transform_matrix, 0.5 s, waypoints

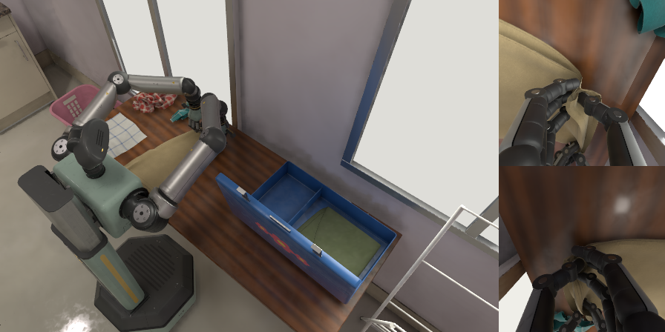R 637 -63 57, 4 6 -100, -100 -1 -4, 1, tips 0 -4 142, 23 -6 143, 0 14 147, -23 -5 144. L 645 81 49, 4 -6 -100, 100 0 4, 3, tips 0 1 142, 23 -12 144, 0 -20 146, -23 -7 146. Base. Camera -211 -920 1452, 47 37 -80, 62 -78 0
right matrix: 0.012 -0.999 0.043 0.637 -0.998 -0.010 0.059 -0.063 -0.059 -0.044 -0.997 0.057; gripper: 0.001; thumb: 0.000 -0.004 0.142; index: 0.023 -0.006 0.143; middle: 0.000 0.014 0.147; ring: -0.023 -0.005 0.144
left matrix: 0.002 0.999 0.042 0.645 0.998 0.000 -0.063 0.081 -0.063 0.042 -0.997 0.049; gripper: 0.003; thumb: 0.000 0.001 0.142; index: 0.023 -0.012 0.144; middle: 0.000 -0.020 0.146; ring: -0.023 -0.007 0.146
base: 0.000 0.000 0.000

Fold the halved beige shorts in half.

right matrix: 0.017 -0.989 0.145 0.605 -0.998 -0.008 0.063 -0.063 -0.061 -0.146 -0.987 0.096; gripper: 0.000; thumb: 0.000 0.005 0.137; middle: 0.000 0.003 0.144; ring: -0.023 -0.007 0.142
left matrix: 0.006 0.989 0.150 0.614 0.997 0.005 -0.076 0.079 -0.075 0.150 -0.986 0.093; gripper: 0.000; thumb: 0.000 -0.014 0.134; index: 0.023 -0.010 0.143; middle: 0.000 -0.008 0.143; ring: -0.023 0.003 0.141
